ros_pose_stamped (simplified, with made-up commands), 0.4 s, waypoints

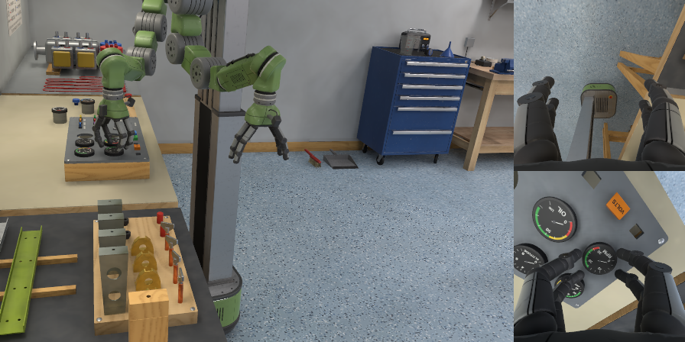R 336 278 96, 0 0 -100, -61 79 0, 49, tips 19 -32 146, 18 33 146, -18 32 146, -18 -32 146. L 4 633 168, 0 0 -100, 100 -3 0, 126, tips 18 74 147, 18 -74 147, -18 -74 147, -18 74 147. Base. Camera 599 1803 647, -42 -83 -37, -90 42 9
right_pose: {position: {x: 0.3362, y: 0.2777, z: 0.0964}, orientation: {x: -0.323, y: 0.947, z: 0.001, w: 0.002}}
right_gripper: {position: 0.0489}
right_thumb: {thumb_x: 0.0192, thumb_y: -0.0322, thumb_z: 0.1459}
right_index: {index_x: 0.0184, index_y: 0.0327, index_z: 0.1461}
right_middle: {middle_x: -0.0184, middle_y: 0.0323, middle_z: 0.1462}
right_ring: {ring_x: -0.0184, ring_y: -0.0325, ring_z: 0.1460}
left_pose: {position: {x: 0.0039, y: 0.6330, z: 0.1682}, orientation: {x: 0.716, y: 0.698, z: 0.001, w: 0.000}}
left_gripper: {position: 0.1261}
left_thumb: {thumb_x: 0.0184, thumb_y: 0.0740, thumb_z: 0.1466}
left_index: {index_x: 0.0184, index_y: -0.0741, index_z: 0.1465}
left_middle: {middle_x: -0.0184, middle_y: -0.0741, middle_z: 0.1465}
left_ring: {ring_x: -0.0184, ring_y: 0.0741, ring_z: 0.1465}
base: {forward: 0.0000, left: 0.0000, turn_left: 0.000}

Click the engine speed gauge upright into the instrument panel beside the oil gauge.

right_pose: {position: {x: 0.3362, y: 0.2777, z: 0.0946}, orientation: {x: -0.323, y: 0.947, z: 0.000, w: 0.001}}
right_gripper: {position: 0.0329}
right_thumb: {thumb_x: 0.0185, thumb_y: -0.0238, thumb_z: 0.1466}
right_index: {index_x: 0.0184, index_y: 0.0243, index_z: 0.1464}
right_middle: {middle_x: -0.0184, middle_y: 0.0251, middle_z: 0.1462}
right_ring: {ring_x: -0.0184, ring_y: -0.0251, ring_z: 0.1464}
left_pose: {position: {x: 0.0040, y: 0.6332, z: 0.1681}, orientation: {x: 0.716, y: 0.698, z: 0.002, w: 0.001}}
base: {forward: 0.0001, left: 0.0002, turn_left: 0.000}
